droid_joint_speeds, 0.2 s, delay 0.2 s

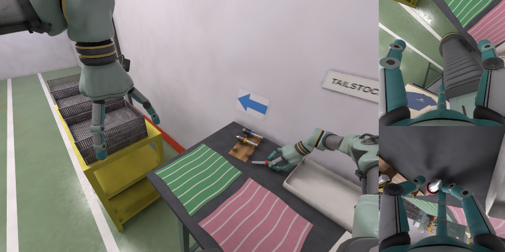R joints 66 71 -107 45 -48 64 -39, 447 -620 24, 34 35 -87, -84 53 -12, 25, tips 0 -45 147, 7 4 147, -8 4 147. L joints 121 10 -93 85 -99 117 -53, 452 -13 434, 0 0 -100, 0 -100 0, 142, tips 0 82 147, 71 -41 147, -71 -41 147. Torso joints 480. Base. Camera 107 -38 670, 74 -31 -60, -39 -92 0

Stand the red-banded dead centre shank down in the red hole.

[0.00, 0.00, 0.00, 0.00, 0.00, 0.00, 0.00, 0.83, 0.000, 0.000, 0.000, 0.000, 0.000, 0.000, 0.000, 0.000, 0.000, 0.00, 0.00, 0.00, 0.00, 0.00, 0.00, 0.00, 0.00, 0.000, 0.000, 0.000, 0.000, 0.000, 0.000, 0.000, 0.000, 0.000, 0.000, 0.000, 0.000, 0.00]
